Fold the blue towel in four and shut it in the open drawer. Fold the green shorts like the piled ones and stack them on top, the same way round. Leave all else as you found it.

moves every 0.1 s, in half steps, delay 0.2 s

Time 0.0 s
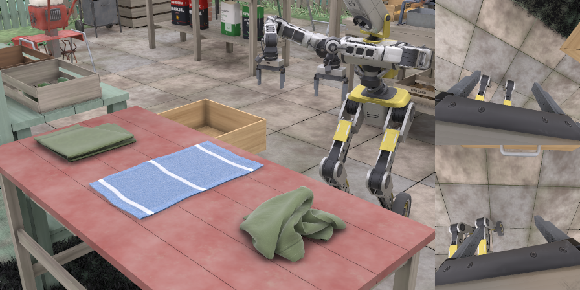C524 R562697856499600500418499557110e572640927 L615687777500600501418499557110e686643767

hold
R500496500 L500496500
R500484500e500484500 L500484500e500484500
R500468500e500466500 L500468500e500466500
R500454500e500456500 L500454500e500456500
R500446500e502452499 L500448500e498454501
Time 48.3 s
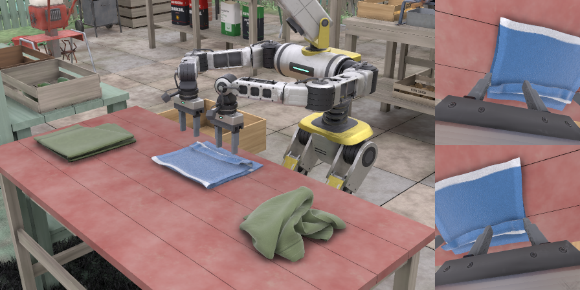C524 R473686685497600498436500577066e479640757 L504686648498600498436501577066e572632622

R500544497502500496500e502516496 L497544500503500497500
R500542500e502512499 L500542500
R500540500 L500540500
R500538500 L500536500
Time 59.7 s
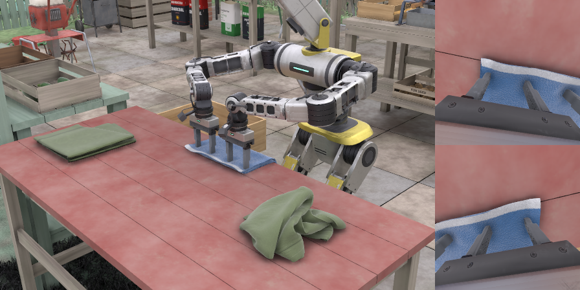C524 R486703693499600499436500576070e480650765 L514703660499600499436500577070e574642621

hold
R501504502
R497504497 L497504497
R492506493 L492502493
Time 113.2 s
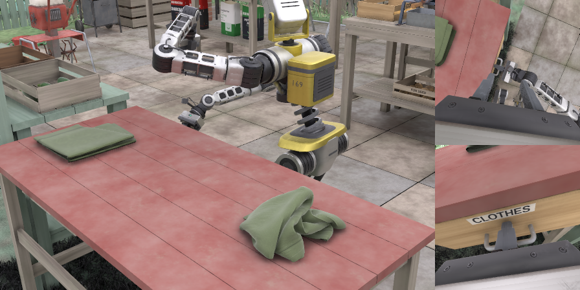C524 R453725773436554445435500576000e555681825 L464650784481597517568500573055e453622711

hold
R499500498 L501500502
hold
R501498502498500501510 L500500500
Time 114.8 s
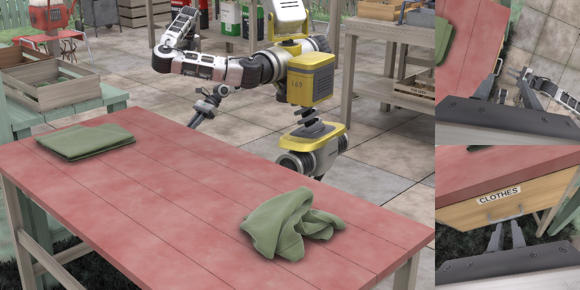C524 R470717788435560453442502581020e571675845 L464650784481597517568500573055e453622711

R530464525506520488500
R530462525506520488504
R530462525504520486500
R530460525504520486504
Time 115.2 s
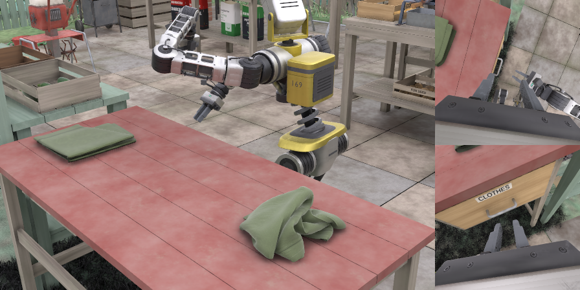C524 R477710794435568465455502589028e576671849 L464650784481597517568500573055e453622711

R530458525507520487500
R530458527507520487504
R530458527504520486500
R529458530504520486503
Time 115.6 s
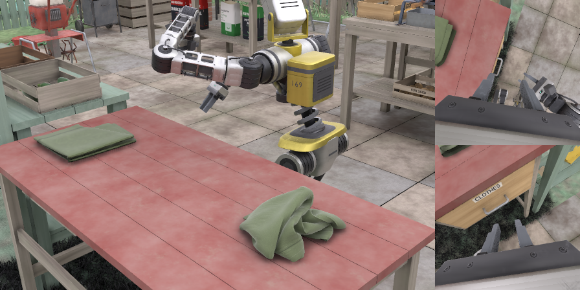C524 R484701800438575478469502595036e578666853 L464650784481597517568500573055e453622711

R529460533504520486500
R528462534503520487500
R528462534500522490500
R528462534497524490503
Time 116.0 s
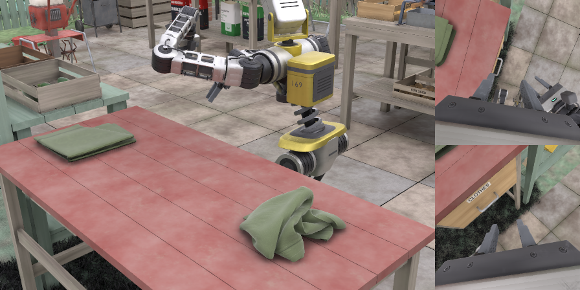C524 R490691807443581490485501599039e579659856 L464650784481597517568500573055e453622711

R528462534497524490500
R528462534498522491500e513468513
R529464536498522491500
R528462534497524490504
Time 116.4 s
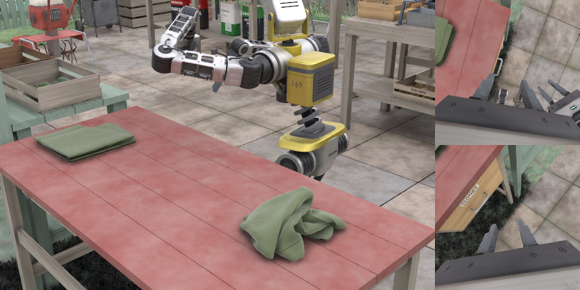C524 R497683814448585498503504600042e581653858 L464650784481597517568500573055e453622711

R528464534497524490500
R528464534498522491500
R528464534498522491500
R528464534498522491500
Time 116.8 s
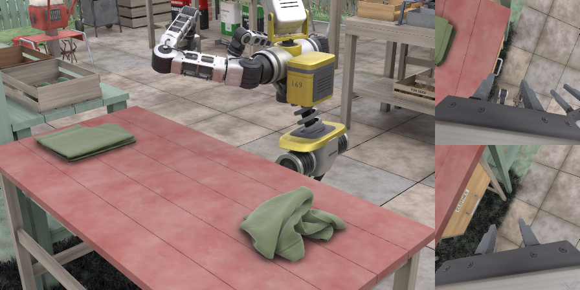C524 R503675822454589505522505597046e584648860 L464650784481597517568500573055e453622711

R526468533497520490500
R525468534497520490504
R524468532498520491500
R525468531499520493500
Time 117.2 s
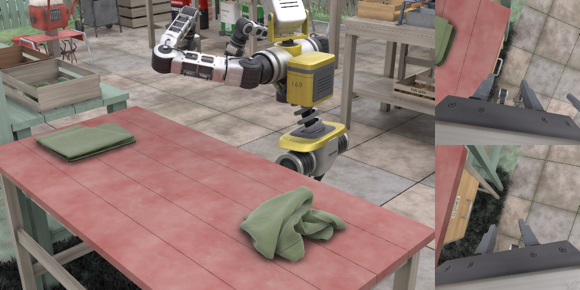C524 R509667830462592510538505593046e587643861 L464650784481597517568500573055e453622711

R525470531497520493500e513472503
R522470531497518493500e517464505 Le500498500
R521472529499518493500e518462503
R523474528499518493504e520462502
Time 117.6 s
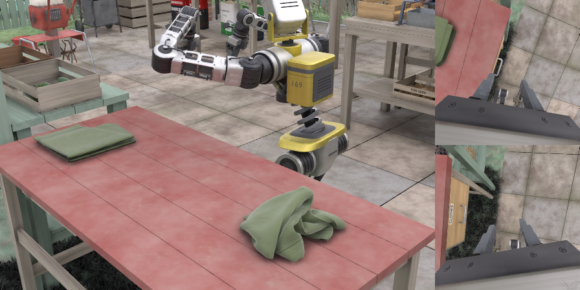C524 R515660837469594514552505586050e590636862 L464650784481597517568500573055e453622711

R521474526498516494500e520458499
R520476525498516494500e519458498
R517476525498516494500e516464497
R515480521498512494500e513470497
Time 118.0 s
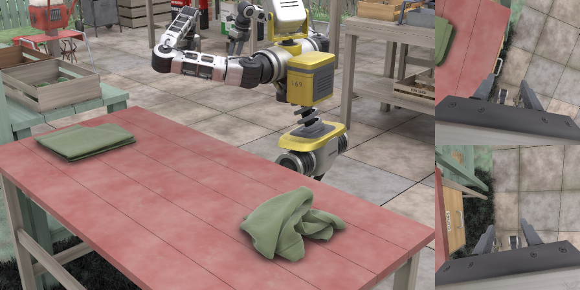C524 R520654843476596516563503578054e594628862 L464650784481597517568500573055e453622711

R510490512e509484498
R503496503500502500500e502494499
Re499496498
hold
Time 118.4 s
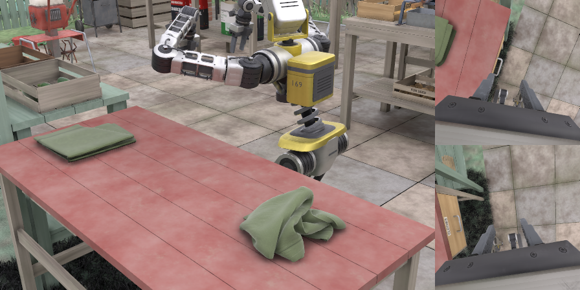C524 R523651846480597516568502573054e596624862 L464650784481597517568500573055e453622711

hold
B499500500
B494500500
B485500501
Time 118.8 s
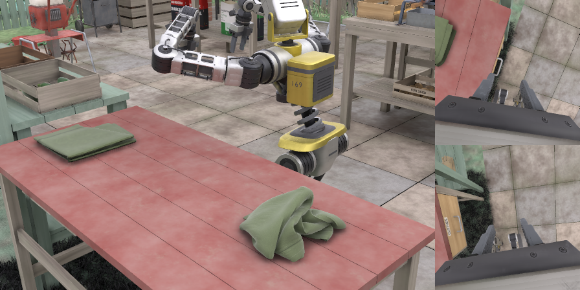C524 R522651846480597517568502573054e596623862 L464650784481597517568500573055e453622711

B475500503
B465500504
B456500504
B449499505
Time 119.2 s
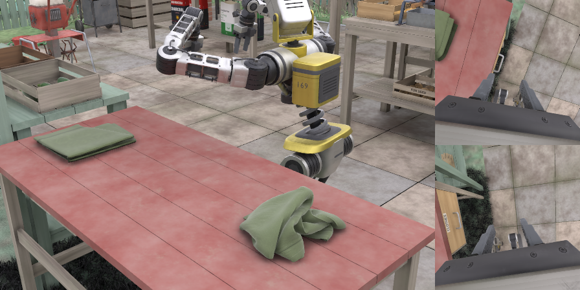C524 R529651839480597516568502574054e603623855 L471650776481597517567500574055e461622703

B443499505
B439500506
B436500506
B434500507
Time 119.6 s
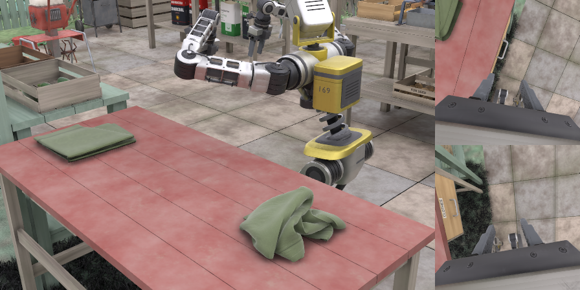C524 R546651821479597516567502575054e619623839 L489650758481597517566500575055e480622684

L500500500 B433499507
B435499506
B438500506
B443500506
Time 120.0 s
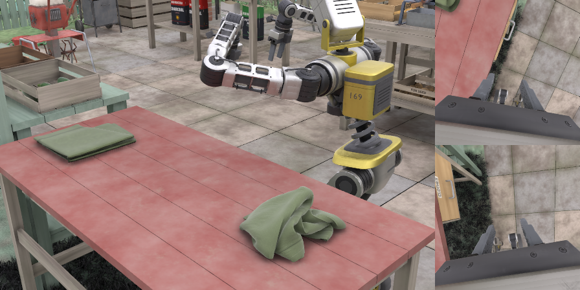C524 R566651801479596516565502576054e639623820 L510650736480597517565500576055e503622662

B448500505
B455500504
B464500504
B473500503
